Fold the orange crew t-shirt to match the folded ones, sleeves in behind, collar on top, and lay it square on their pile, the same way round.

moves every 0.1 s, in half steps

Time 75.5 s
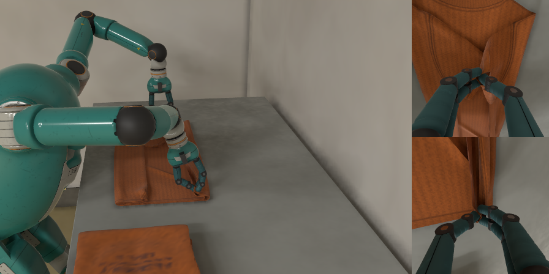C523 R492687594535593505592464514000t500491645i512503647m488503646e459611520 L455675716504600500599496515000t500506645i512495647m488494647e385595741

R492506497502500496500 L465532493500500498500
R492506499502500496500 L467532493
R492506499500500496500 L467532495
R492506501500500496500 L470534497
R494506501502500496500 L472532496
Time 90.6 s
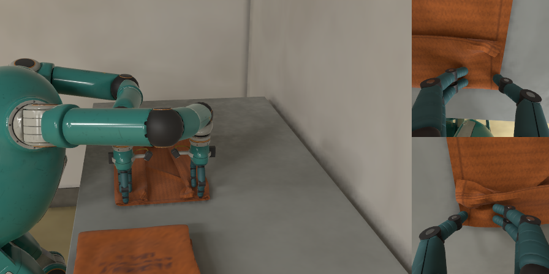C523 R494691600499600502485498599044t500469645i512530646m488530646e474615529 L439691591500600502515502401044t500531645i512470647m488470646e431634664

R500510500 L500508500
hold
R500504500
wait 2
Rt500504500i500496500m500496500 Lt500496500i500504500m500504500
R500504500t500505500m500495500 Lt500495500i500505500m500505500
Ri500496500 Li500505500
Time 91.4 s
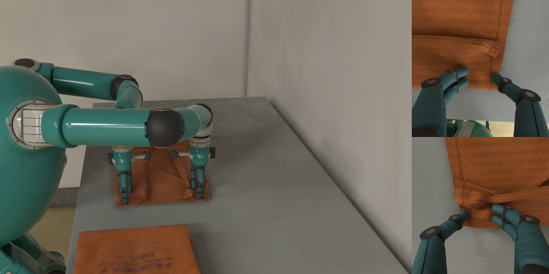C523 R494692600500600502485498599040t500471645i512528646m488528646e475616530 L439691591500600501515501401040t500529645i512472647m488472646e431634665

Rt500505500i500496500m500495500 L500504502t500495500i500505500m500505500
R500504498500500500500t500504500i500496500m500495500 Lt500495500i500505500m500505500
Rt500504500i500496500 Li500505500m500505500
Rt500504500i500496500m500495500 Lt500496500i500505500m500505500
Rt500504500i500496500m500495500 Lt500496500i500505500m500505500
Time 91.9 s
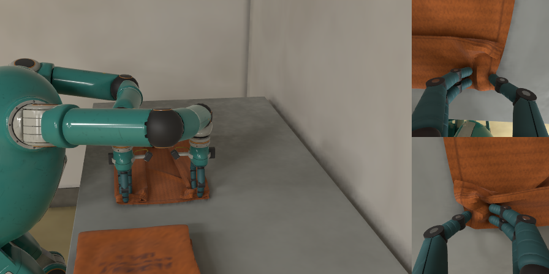C523 R494692600500600502485498599030t500476645i512523646m488522647e475616530 L439691591500600501515501401028t500523645i512478647m488478647e431634665

Rt500504500i500496500m500495500 Lt500496500i500505500m500505500
Rt500504500i500496500m500495500 Lt500496500i500506500m500505500
Rt500504500i500496500m500495500 Lt500496500i500506500m500505500
Rt500504500i500496500m500495500 Lt500496501i500506500m500505500
Rt500504500i500495500m500495500 Lt500496501i500506500m500505500
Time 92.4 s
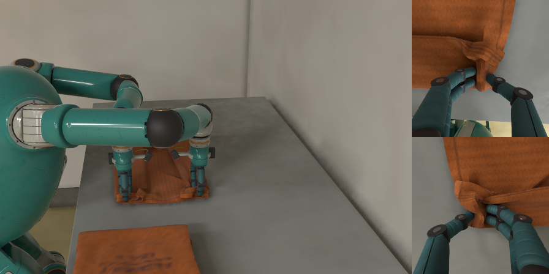C523 R494692600500600502485498599019t500481645i512518646m488517647e475616530 L439691591500600502515502401017t500518645i512484647m488483647e431634665

Rt500504500i500495500m500494500 Lt500496500i500506499m500506499
Rt500504500i500495500 Lt500494500i500507500m500506500
Rt500504500i500495500m500494499 Lt500494499i500507499m500506499
Rt500504500i500495500m500494499 Lt500494500m500506500
Rt500504500i500495500m500494499 L500506500t500500499i500508499m500507499
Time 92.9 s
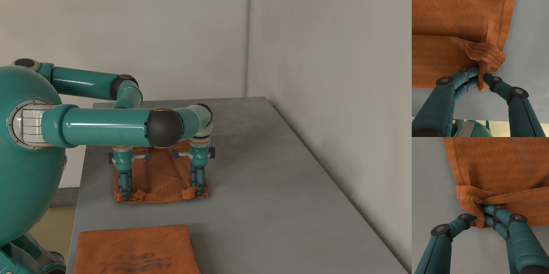C523 R494692600500600502485498599009t500486645i512512647m488511647e475616530 L439691591500600501515501401007t500514646i512490648m488488647e431634665

Rt500505500i500495500m500495500
Rt500500499i500494500m500494500 Li500507499m500507499
Rt500500499i500494500 Li500508499m500507499
Ri500493499m500493499 Li500502499
Ri500492499m500492499 Lt500499500m500507499
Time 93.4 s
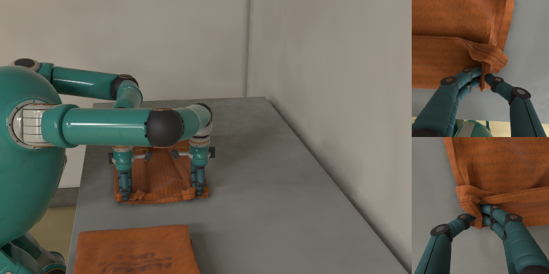C523 R494692601500600502485498599006t500484646i512507648m488507648e475616530 L439691591500600502515502401005t500516646i512495648m488493648e431634665

Rt500505498i500494497m500494497 Lt500494498i500507497m500506497
Rt500518492i500485492m500486492 Lt500482492i500517492m500514492
Rt500529485i500478487m500478487 Lt500472485i500524487m500522487
R502506498t500532482i500476486m500476486 Lt500470483i500526485m500524486
hold
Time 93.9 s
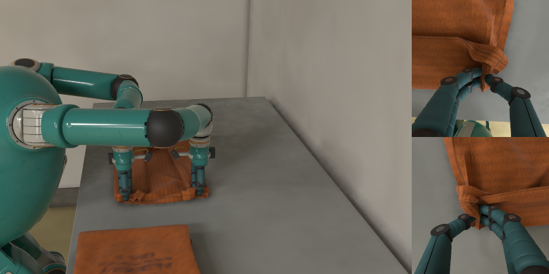C523 R494692600500600502485498599002t500486645i512504646m488505646e475616530 L439691591500600502515502401002t500515645i512496647m488496646e431634665

hold
hold
R500498500 L500496502
R500488500498500500500 L500488502498500500500
R500480502 L498482502
R500476504 L498476502498500500500
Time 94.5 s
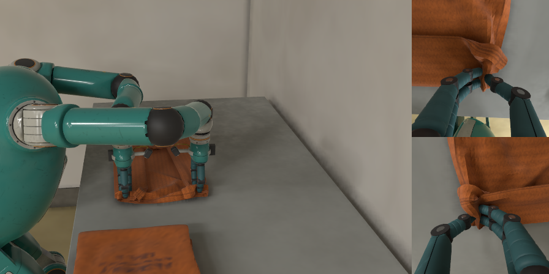C523 R494689601500600501485499599002t500486645i512504646m488505646e475615530 L439688591500600501515501401002t500515645i512496647m488496646e431633665

R500474504498500500500 L498474504
R500472504 L498472504
R498472504 L498470504
R498470502 L498468504
R498466504e498480504 L498466504
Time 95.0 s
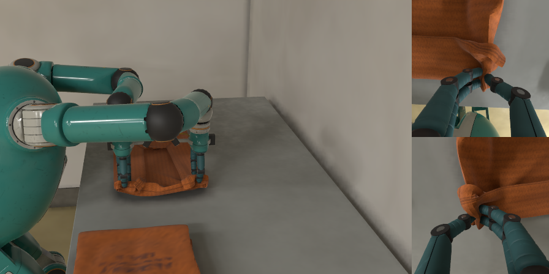C523 R494681602500600500485500599002t500486645i512504646m488505646e474612530 L439680593500600500515500401002t500515645i512496647m488496646e432629667

R501464506 L498466504
R499462506 L499464506
R499462506 L498460504
R499458506 L498458504
R499458506 L499456506
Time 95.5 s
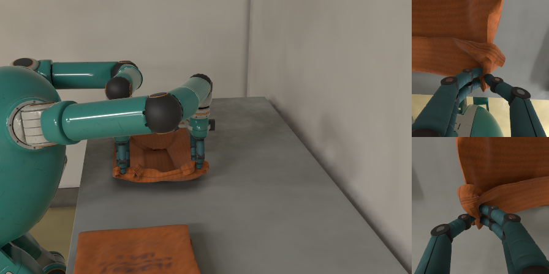C523 R494670603500600500485500599002t500486645i512504646m488505646e474608531 L438669594500600500515500401002t500515645i512496647m488496646e432623668

R499456506 L499456508
R497452508 L499452508e497458508
R497450508 L499450508e495444508
R497448508 L499448506e493446509
R499448508 L499446508e493456507
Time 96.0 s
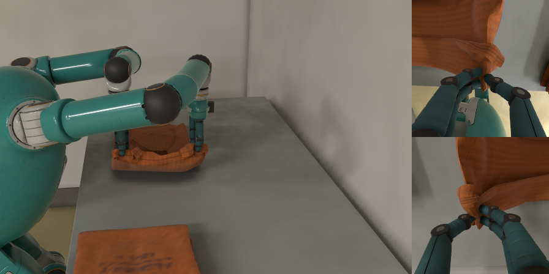C523 R493656605500600500485500599001t500486645i512504646m488505646e473603533 L438656596500600501515500401002t500515645i512496647m488496646e431612669

R499444510 L499444508e489446509
R497444510t500530483 L499444510498498500500e489444509
R497440508 L497440508
R497438508 L497436508e486456505
R497440510 L499440510e482448506
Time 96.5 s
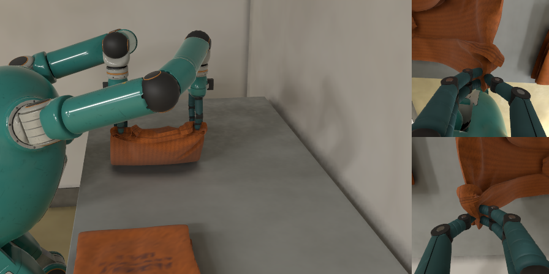C523 R492640608499600501485499599001t500486645i512504646m488505646e472597537 L437640599500600500515500401002t500515645i512496647m488496646e427598671

R499464506 L499462506e484458505
R498488502
R500500500 L502500500
R500500500500500498500
hold
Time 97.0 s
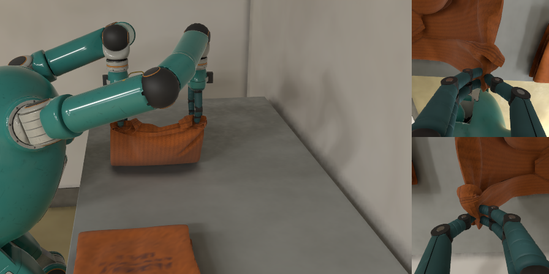C523 R492637608500600500485500599001t500486645i512504646m488505646e472595538 L437637599500600500515500401002t500515645i512496647m488496646e425593672

hold
hold
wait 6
B501501500
B502505500
B503511500
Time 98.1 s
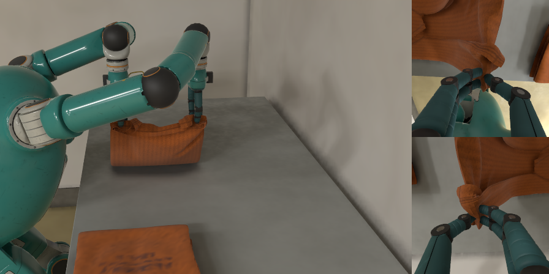C523 R492637609500600500485500599001t500486645i512504646m488505646e472595539 L437637600500600500515500401002t500515645i512496647m488496646e425593673

B504517500
B506521500
B507525500
B508529500
B509532500
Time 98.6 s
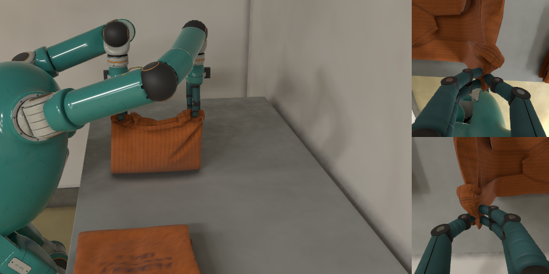C523 R490637623500600500485500599001t500486645i512504646m488505646e470595552 L435637614500600500515500401002t500515645i512496647m488496646e424593685

B510534500
B510535500
B510536500
B510536500
B510535500
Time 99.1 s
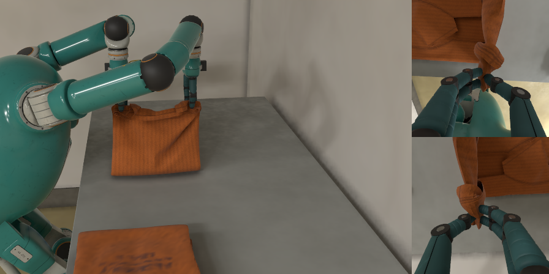C523 R487637643500600500485500599001t500486645i512504646m488505646e467595571 L432637634500600500515500401002t500515645i512496647m488496646e421593705

B510533500
B509531500
B508528500
B507524500
B505520500
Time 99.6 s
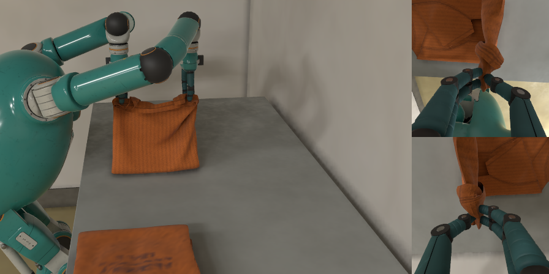C523 R485637660500600500485500599001t500486645i512504646m488505646e465595588 L430637651500600500515500401002t500515645i512496647m488496646e418593722

B504515500
B503509500
R502500498 B501504500
hold
hold
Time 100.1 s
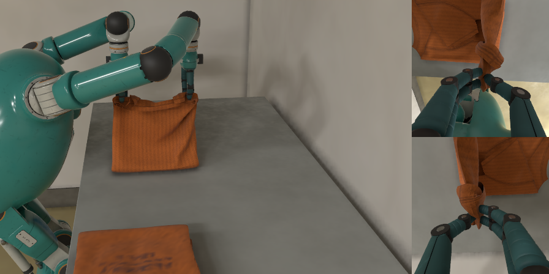C523 R484637663500600500485500599001t500486645i512504646m488505646e464595593 L429637654500600500515500401002t500515645i512496647m488496646e418593727

hold
hold
hold
hold
hold
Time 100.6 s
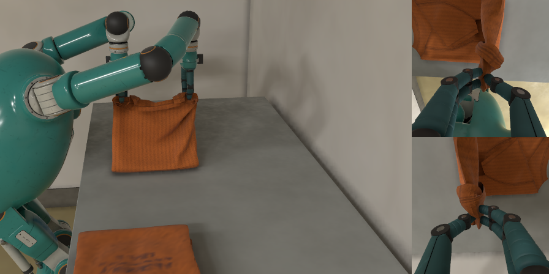C523 R484637663500600500485500599001t500486645i512504646m488505646e464595593 L429637654500600500515500401002t500515645i512496647m488496646e418593726

hold
hold
hold
R495514516 L495514516
R493526533498500500500 L493528533498500500500
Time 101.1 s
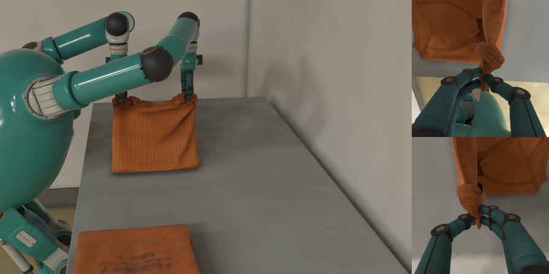C523 R484639665500600500485500599001t500486645i512504646m488505646e464595594 L428639656500600500515500401002t500515645i512496647m488496646e418594728

R494532541 L494532541
R494532541498500500500 L493532539498500500500
R491534537498500500500 L491532537498500500500
R491532535 L491532535
R491530537498500498500 L491530537498500500500
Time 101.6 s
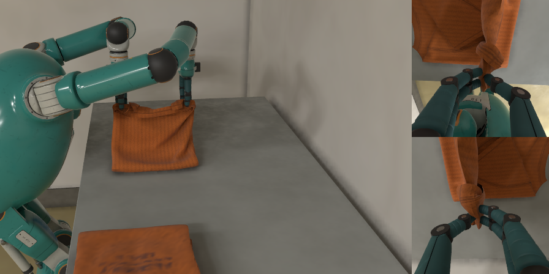C523 R482648675500600498485502599001t500486645i512504646m488505646e467598603 L427647666501600498515498401002t500515645i512496647m488496646e417600740

R491530537 L491530537
R493530537 L493530537498500500500
R493530535498500500500e503508536 L493530535
R493530535e501506536 L493530535
R493530535 L493532535498500500500
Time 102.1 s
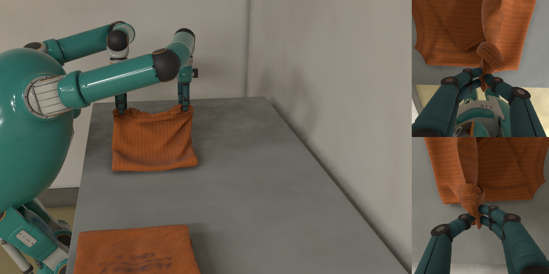C523 R480656685500600496485504599001t500486645i512504646m488505646e468601613 L425656676501600496515496401002t500515645i512496647m488496646e414605751

R493532533498500500500 L493532535
R493528535 L493528535
R493532533498500498500 L493530535498500500500
R493530533498500498500 L493530533496500498500
R493528533498500500500 L493530533
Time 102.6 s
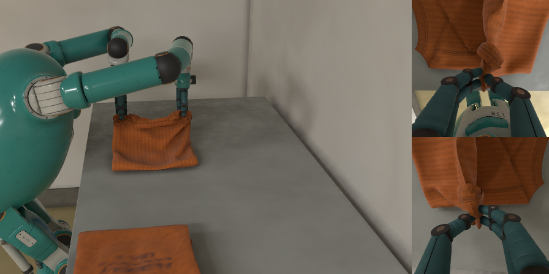C523 R478665694501600494485506599001t500486645i512504646m488505646e468605623 L423664685501600493515493401002t500515645i512496647m488496646e410613762

R495528533498500500500 L493530533498500500500
R495530533496500498500 L493530533496500500500
R493530533 L493528533
R493530531498500498500 L493528533496500500500
R495530531498500500500 L495528533
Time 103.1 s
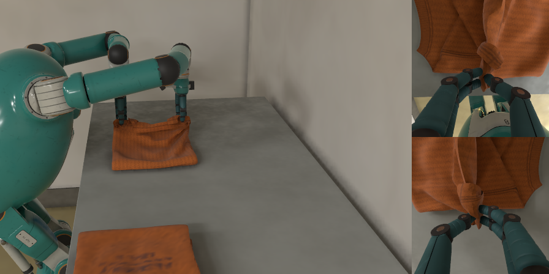C523 R476673703502600491485509598001t500486645i512504646m488505646e467610634 L421672694501600490516490402001t500515645i512496647m488496646e403619771

R495528531496500500500e488508541 L495530533498500498500
R493528531e488510541 L495528531496500498500
R493526531498500498500 L493528531
R495528531498500498500 L495528531498500500500
R494528529498500498500 L495528531496500498500
